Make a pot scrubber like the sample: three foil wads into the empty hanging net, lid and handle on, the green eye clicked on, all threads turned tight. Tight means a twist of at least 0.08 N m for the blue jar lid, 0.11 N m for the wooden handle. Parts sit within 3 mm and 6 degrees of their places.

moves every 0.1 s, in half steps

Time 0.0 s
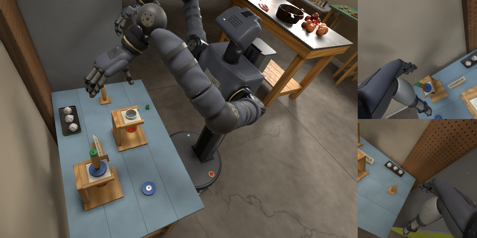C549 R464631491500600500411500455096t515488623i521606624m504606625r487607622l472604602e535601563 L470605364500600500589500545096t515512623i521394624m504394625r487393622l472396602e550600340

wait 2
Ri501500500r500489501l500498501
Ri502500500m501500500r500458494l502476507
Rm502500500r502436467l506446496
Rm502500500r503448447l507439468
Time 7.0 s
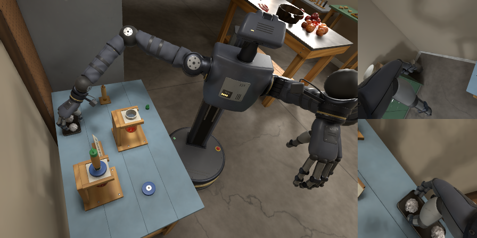C549 R407717403500600500432500427054t515513624i523581625m506581625r490540566l479539560e465629476 L600605313500600500516500599096t515512623i521394624m504394625r487393622l472396602e667600365

R500528500
hold
hold
hold
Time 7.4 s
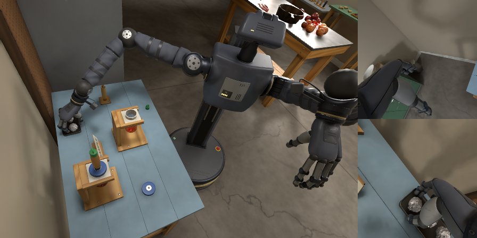C549 R407721403500600500432500427054t515513624i523581625m506581625r490540566l479539560e465630475 L600605313500600500516500599096t515512623i521394624m504394625r487393622l472396602e667600365

hold
Rt500505500i500495500m500495500
hold
Rt500505500i500495500m500495500
Rt500504500i500495500m500495500
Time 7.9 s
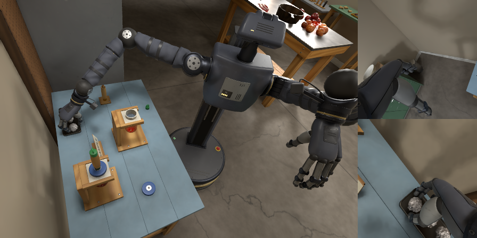C549 R407721403500600500432500427044t515517624i523576626m506577625r490540566l479539560e465630475 L600605313500600500516500599096t515512623i521394624m504394625r487393622l472396602e667600365

Rt500504500i500495500m500496500
Rt500504500i500495500m500496500
Rt500504500i500495500m500496500
Rt500504500i500495500m500496500
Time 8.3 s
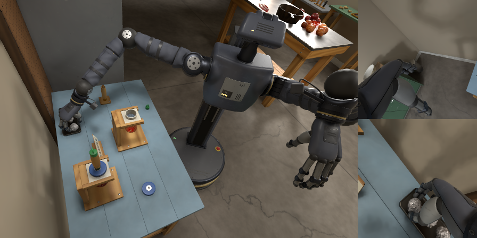C549 R407721403500600500432500427035t515521624i523570626m506572625r490540566l479539560e465630475 L600605313500600500516500599096t515512623i521394624m504394625r487393622l472396602e667600365

Rt500499500i500494500m500501500
Rt500502500i500499500m500499500
Rt500507499i500498499m500497499r500500498l500500498
Rt500509499r500500497l501500497
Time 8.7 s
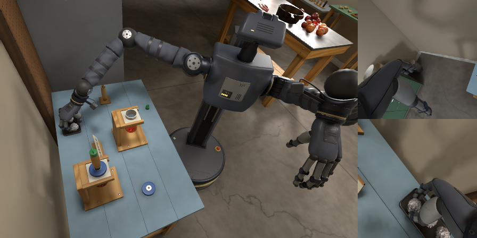C549 R407721403500600500432500427034t515521625i524568626m506571625r490540566l479539560e465630475 L600605313500600500516500599096t515512623i521394624m504394625r487393622l472396602e667600365

R500486500t500507499i500497499
R500460500r500500497l501500497
R510432500500498500500m500497499r500500497
R527412500500492500500i499496499
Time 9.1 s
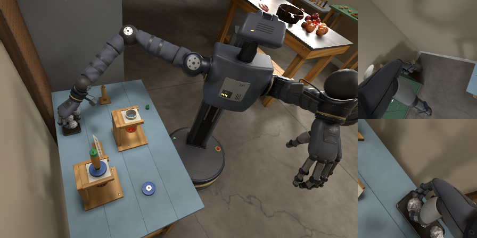C549 R408713403500600500432500426033t515522624i524569625m506571625r490540562l479539556e466627478 L600605313500600500516500599096t515512623i521394624m504394625r487393622l472396602e667600365

R546402497500486500500t501506499r500501498l500501498
R564406495500482500500
R575416494500480500500t501507498m500496499r500501498
R583422493498480500500i500496499r500501498l500501499
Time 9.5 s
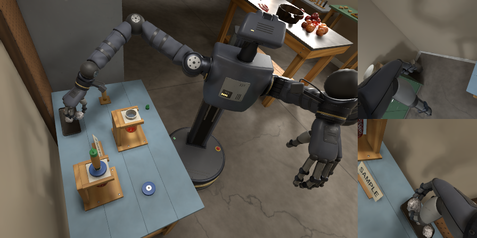C549 R421692402499600500442499419032t515522624i524568625m506571625r490541560l479540554e472617488 L600605313500600500516500599096t515512623i521394624m504394625r487393622l472396602e666600365

R589428495498478498500l500501499
R593434495500478498500t501507499l500501499
R597440494500478498500r500501499
R602446493500478498500
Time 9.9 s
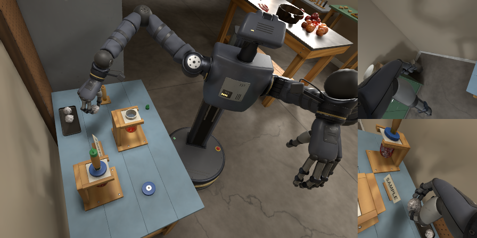C549 R441677401499600500456499410032t516522624i524568625m506570625r490542558l478541553e479610496 L600605313500600500516500599096t515512623i521394624m504394625r487393622l472396602e666600365

R604452494500478498500
R608458494500480498500
R608468494500482498500
R605482496500482498500
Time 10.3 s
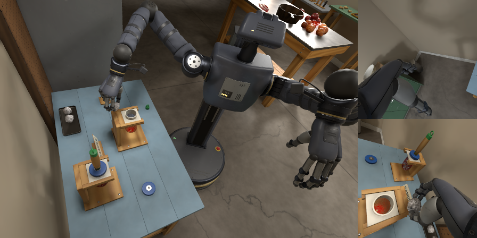C549 R464668400499600500470500405032t516522624i524568625m506570625r490542558l478541553e485607502 L600605313500600500516500599096t515512623i521394624m504394625r487393622l472396602e666600365

R589500497500486498500
R560516497498492498500
R531532498
R513544499500498498500
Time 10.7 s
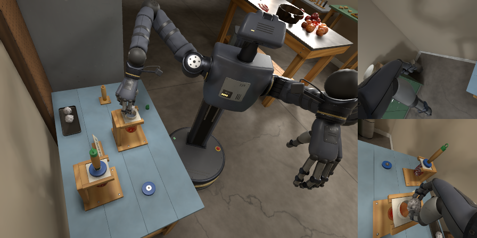C549 R478671400499600500477500403032t516522624i524568625m506570625r490542558l478541553e486605502 L600605313500600500516500599096t515512623i521394624m504394625r487393622l472396602e667600365

R504538499
R500518500
hold
hold
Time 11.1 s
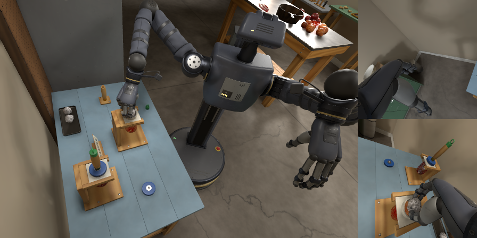C549 R479676400500600500478500403032t516522624i524568625m506570625r490542558l478541553e485605501 L600605313500600500516500599096t515512623i521394624m504394625r487393622l472396602e667600365

hold
Rt500504500i499498500m500498500
Rt500501500i500499500m500499500
Rt500499500i500502500m500502500
Rt500497500i500503500m500503500
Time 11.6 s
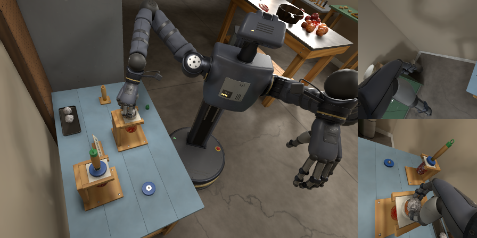C549 R479676400500600500478500403034t516521624i524569625m506571625r490542558l478541553e485605501 L600605313500600500516500599096t515512623i521394624m504394625r487393622l472396602e667600365

Rt500496500i500504500m500504500
Rt500492500i500510500m500508500r500500502l500500501
Ri500510500m500508500l500500503
Rr500497504l501498505
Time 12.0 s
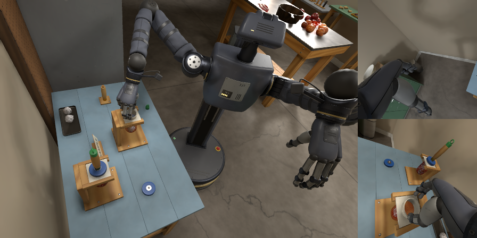C549 R479676400500600500478500403049t515514624i524578626m506579625r490542559l478541554e485605501 L600605313500600500516500599096t515512623i521394624m504394625r487393622l472396602e667600365

Rr500498504
Rr500498504l500499502
R500492500l500500502
R498480502r500500502
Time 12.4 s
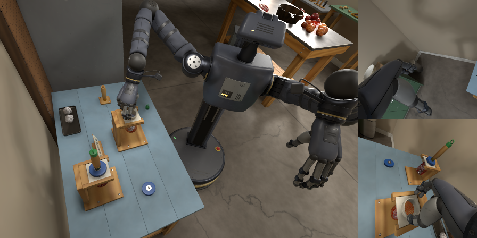C549 R479675400500600500478500403054t515512624i524581625m506581625r490540564l478540558e485605501 L600605313500600500516500599096t515512623i521394624m504394625r487393622l472396602e667600365

R483478504498504500500r500500502
R461486512498508502500l500499501
R432500520496510501500
R409514525493514503500r500501501
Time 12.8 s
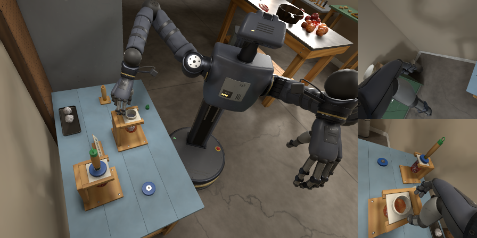C549 R470672402500600498473498404054t516512624i524581625m506581625r490540566l478539560e487606504 L600605313500600500516500599096t515512623i521394624m504394625r487393622l472396602e667600365

R396524527491516502500
R392528528491516504500
R392532528491516504500
R392538526493516505500
